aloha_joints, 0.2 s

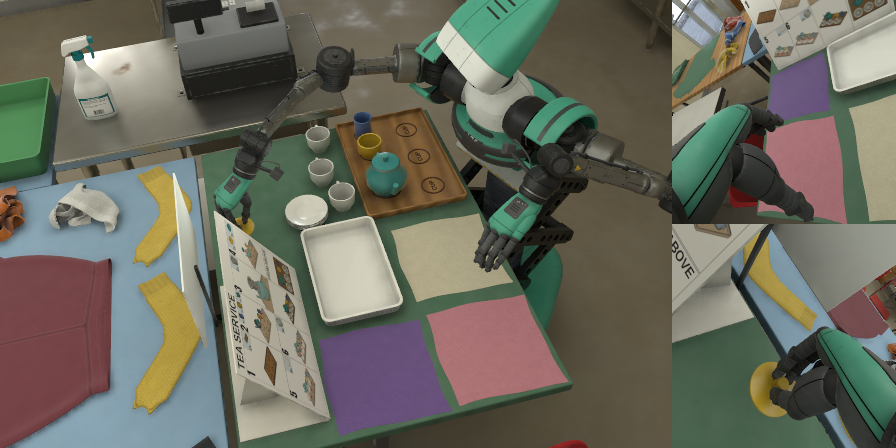R joints 115 30 -105 56 90 -52 23, 760 -206 84, 0 0 -100, 99 12 0, 9, tips 15 32 124, 21 55 126, 3 57 125, -12 50 121, -27 52 110. L joints 98 103 -49 136 94 -81 35, 400 332 212, 0 1 -100, -100 0 0, 96, tips 15 12 123, 21 -106 124, 4 -106 125, -13 -107 122, -28 -104 102. Torso joints 145. Base. Camera 1144 910 1282, -35 -58 -73, -81 58 -7
[1.703, 1.800, -0.861, 2.367, 1.642, -1.421, 0.618, 1.00, 0.015, 0.012, 0.123, 0.021, -0.106, 0.124, 0.004, -0.106, 0.125, -0.013, -0.107, 0.122, -0.028, -0.104, 0.102, 2.014, 0.526, -1.841, 0.981, 1.564, -0.904, 0.398, 0.09, 0.015, 0.032, 0.124, 0.021, 0.055, 0.126, 0.003, 0.057, 0.125, -0.012, 0.050, 0.121, -0.027, 0.052, 0.110, 0.145, 0.000, 0.000, 0.000]

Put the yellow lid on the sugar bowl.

[1.703, 1.800, -0.860, 2.367, 1.642, -1.422, 0.618, 1.00, 0.015, 0.012, 0.123, 0.021, -0.106, 0.124, 0.004, -0.106, 0.125, -0.013, -0.107, 0.122, -0.028, -0.104, 0.102, 2.084, 0.687, -1.857, 1.217, 1.589, -0.910, 0.366, 0.00, 0.017, 0.045, 0.120, 0.020, 0.047, 0.123, 0.004, 0.052, 0.123, -0.012, 0.050, 0.121, -0.027, 0.052, 0.110, 0.145, 0.000, 0.000, 0.000]
